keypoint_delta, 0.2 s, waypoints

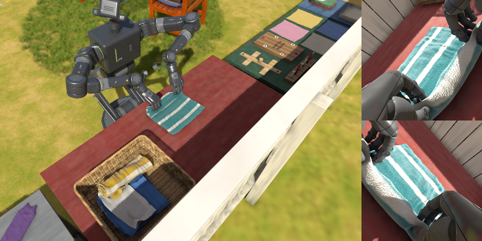R -145 1118 980, -1 100 1, 92 1 -40, 5, tips 18 43 123, 21 63 126, 4 62 124, -12 55 121, -28 59 109. L -24 1119 1110, -1 100 1, -44 -1 90, 7, tips 16 -41 122, 21 -63 126, 4 -62 124, -13 -57 121, -27 -58 110. Base. Camera 1951, 1 79 61, 100 -2 0

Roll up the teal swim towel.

R521493481480495521471500525t502530483i499479492m500492497r501498499l500500500 L519493480481495518475500530t503471485i499522491m500509497r501503499l500500500 B500500500
